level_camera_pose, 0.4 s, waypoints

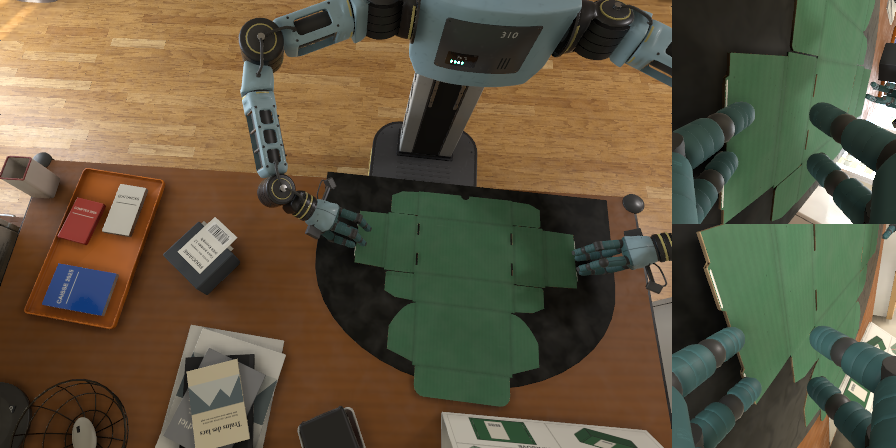R 34 929 309, 80 54 -28, 51 -84 -17, 38, tips 18 -31 132, 19 23 131, -19 23 131, -19 -23 131. L 542 930 243, -84 53 -7, -53 -84 -4, 32, tips 19 23 131, 19 -25 132, -19 -39 133, -19 23 131. Base. Camera 980, -2 94 34, 100 2 0
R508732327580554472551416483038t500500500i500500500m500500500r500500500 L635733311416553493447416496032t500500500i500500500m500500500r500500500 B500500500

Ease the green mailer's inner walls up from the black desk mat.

R515724327585543470541410486024t501515498 L630724312410543493457410496031i500502500m500526497
